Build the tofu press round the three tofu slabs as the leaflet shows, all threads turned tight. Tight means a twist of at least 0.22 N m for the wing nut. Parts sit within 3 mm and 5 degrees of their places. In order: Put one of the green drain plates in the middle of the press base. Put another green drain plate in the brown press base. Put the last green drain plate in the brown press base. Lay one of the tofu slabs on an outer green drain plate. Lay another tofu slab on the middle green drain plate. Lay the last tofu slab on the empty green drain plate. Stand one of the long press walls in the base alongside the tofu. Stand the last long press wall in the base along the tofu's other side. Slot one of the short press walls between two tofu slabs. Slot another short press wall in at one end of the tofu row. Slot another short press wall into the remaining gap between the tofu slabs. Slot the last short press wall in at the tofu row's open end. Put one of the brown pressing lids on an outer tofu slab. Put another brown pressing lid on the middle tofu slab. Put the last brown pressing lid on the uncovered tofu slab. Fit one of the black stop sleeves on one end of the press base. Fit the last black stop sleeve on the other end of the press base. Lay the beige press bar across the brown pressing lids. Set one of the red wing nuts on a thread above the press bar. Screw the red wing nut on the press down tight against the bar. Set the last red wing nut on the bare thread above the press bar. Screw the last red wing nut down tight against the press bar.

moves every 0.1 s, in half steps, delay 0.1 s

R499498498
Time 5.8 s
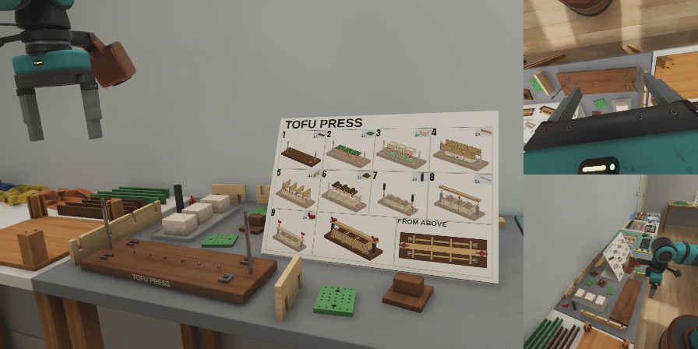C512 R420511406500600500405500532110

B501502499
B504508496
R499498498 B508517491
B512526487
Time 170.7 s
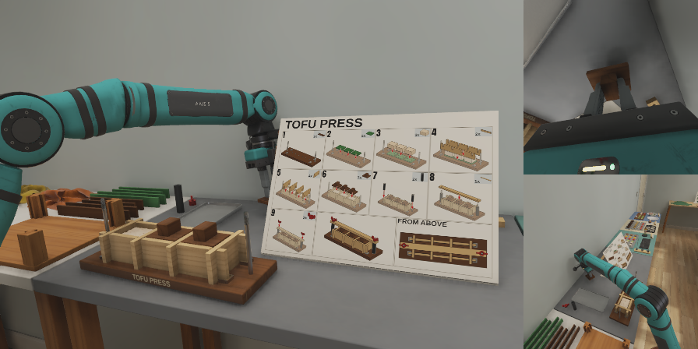C512 R501567501512598487576499564025

R383464466500528500500
R389464447500536500500
R401464432500540503500
R408466424501542503500
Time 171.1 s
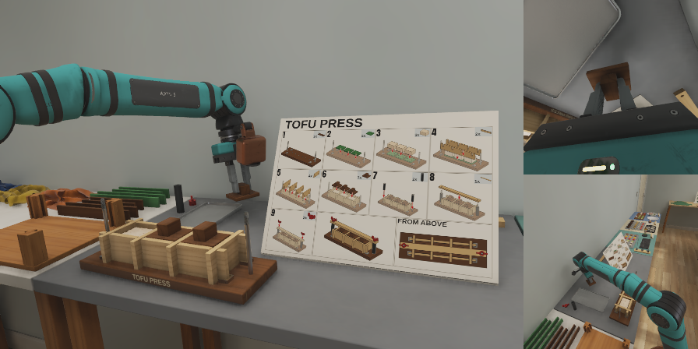C512 R481561495510598485586499550025

R413468421499544502500
R414470419499544502500
R416470417499544502500
R420474413499544502500
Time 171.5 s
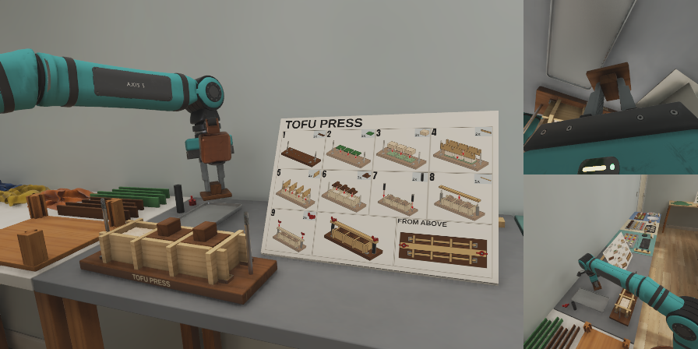C512 R465556481505598483597499526025

R425476409500544500500
R428480405500544500500
R430482403500544500500
R434484403498544502500
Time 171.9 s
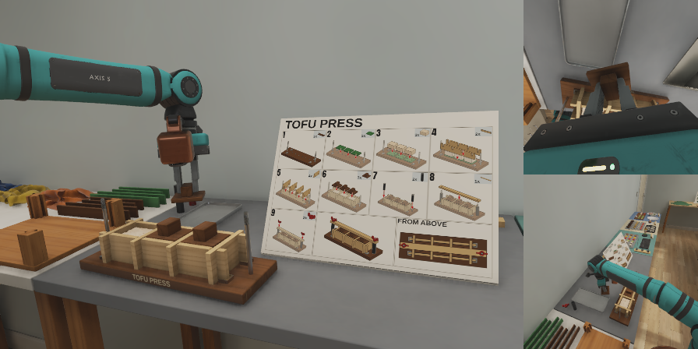C512 R452552465501599483600499499025

R435486401498544502500
R436488401498542502500
R437492404500542500500
R442496410500538500500
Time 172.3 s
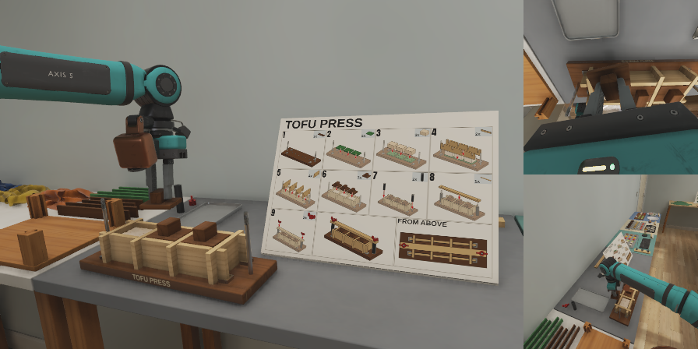C512 R441550448495598483596500472025

R454508429500532500500
R466518447498522501500
R482524471498512501500
R491520487
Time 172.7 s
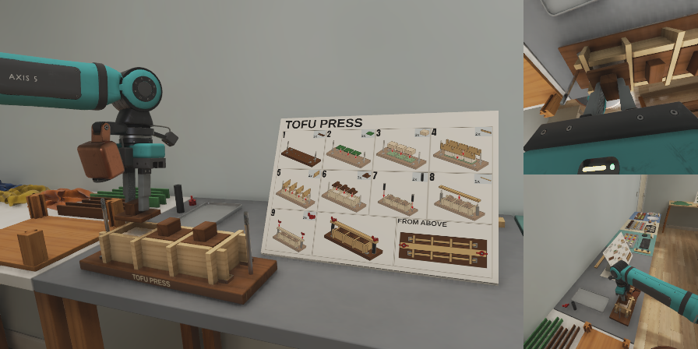C512 R433552436492598484589500455025

R498512496
hold
R499500498
hold
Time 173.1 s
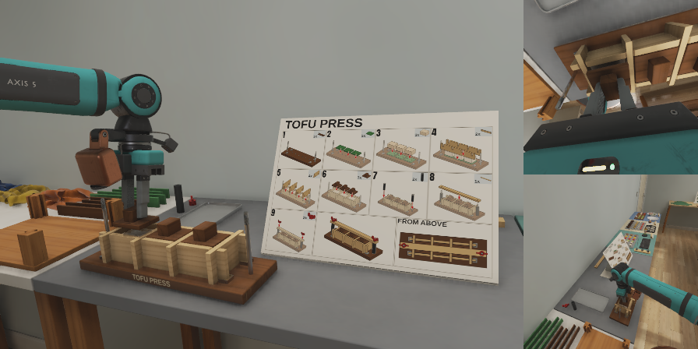C512 R433555435492598484589500454025

R497498499
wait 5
R499498498
R501498497
hold
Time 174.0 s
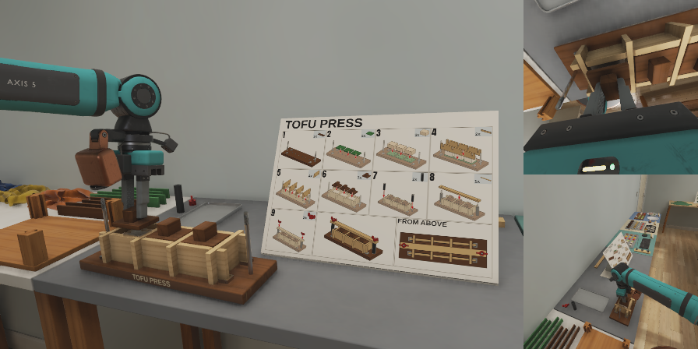C512 R433555435492598484589500454025

hold
hold
R497506499
R499512498
R499516498
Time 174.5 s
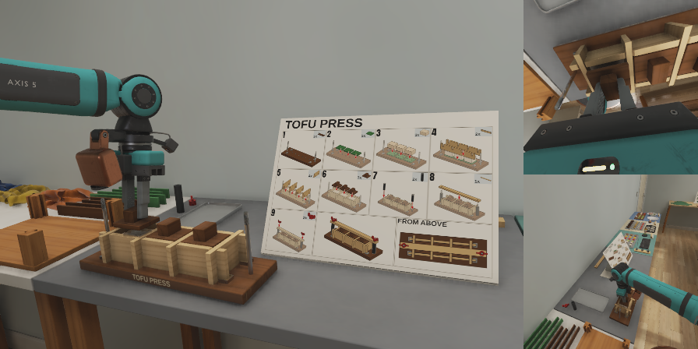C512 R433555435492598484589500454025

R499516498
R497514499
R497514499
hold
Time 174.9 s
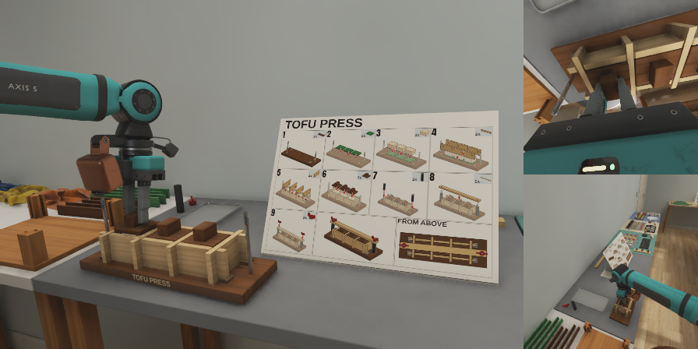C512 R433557435493598484589499454025

R499516498
hold
hold
R499504498
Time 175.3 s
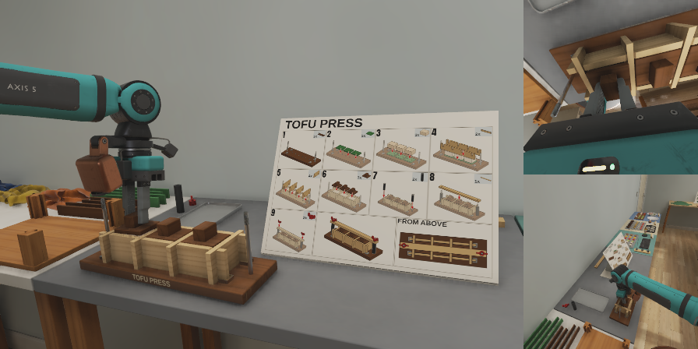C512 R433558435494598483589498454025

R499496498
R499490498
R499486498
hold
